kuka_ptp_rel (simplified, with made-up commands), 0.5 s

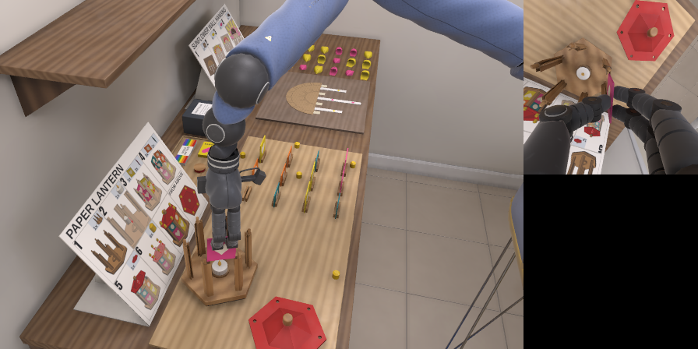R joints 109 9 -108 90 -67 19 55, 787 145 1020, 2 12 -99, -47 88 10, 0, tips 0 -10 175, 15 11 177, -15 11 177. Torso joints 685. Base. Camera 551 764 1742, 18 -75 -64, -97 -25 1

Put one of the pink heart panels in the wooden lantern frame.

PTP_REL {A1 -0.73, A2 -1.27, A3 -1.34, A4 -1.99, A5 -0.11, A6 1.73, A7 -0.84}
